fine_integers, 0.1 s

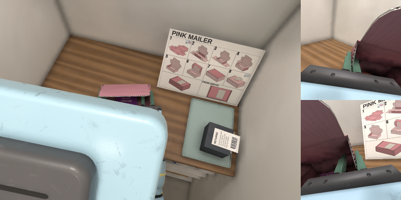R 543 -173 111, 99 8 -8, 8 -100 -2, 26. L 528 26 119, 99 13 -6, 13 -99 3, 2. Base. Camera 117 -156 915, 44 -4 -90, 5 -100 6
54289,-17335,11147,-22600,-662,-20850,2639,52766,2635,11855,-22335,-1762,-21084,222,0,0,0

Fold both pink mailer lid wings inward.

52712,-17851,11073,-22749,-1101,-20560,2632,52750,2558,11363,-22665,-1730,-20916,0,1,-1,2
